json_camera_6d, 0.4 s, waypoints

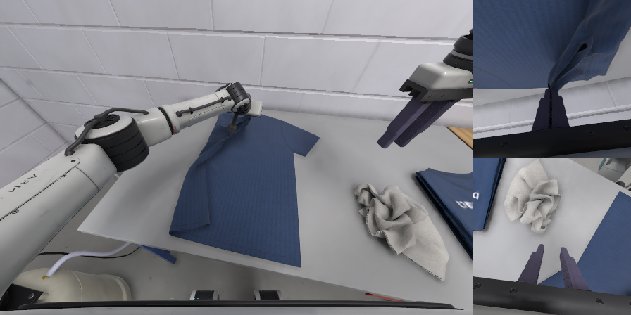R 380 -40 382, 0 67 74, -99 8 -7, 35. L 54 -188 691, 22 -8 97, -96 -22 19, 2. Base. Head 0 48. Camera 1288, 0 -67 -74
{"right": {"position": [0.380, -0.040, 0.382], "rotation": [0.102, 0.738, -0.667, -0.995, 0.077, -0.067], "gripper": 0.035}, "left": {"position": [0.054, -0.188, 0.691], "rotation": [-0.199, 0.972, 0.125, -0.956, -0.221, 0.195], "gripper": 0.002}, "base": [0.000, 0.000, 0.000], "head": [-0.001, 0.839]}

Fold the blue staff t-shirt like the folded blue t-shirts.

{"right": {"position": [0.380, -0.040, 0.382], "rotation": [0.102, 0.738, -0.667, -0.995, 0.077, -0.067], "gripper": 0.035}, "left": {"position": [0.075, -0.157, 0.719], "rotation": [-0.217, 0.968, 0.129, -0.944, -0.242, 0.223], "gripper": 0.003}, "base": [0.000, 0.000, 0.000], "head": [-0.001, 0.840]}
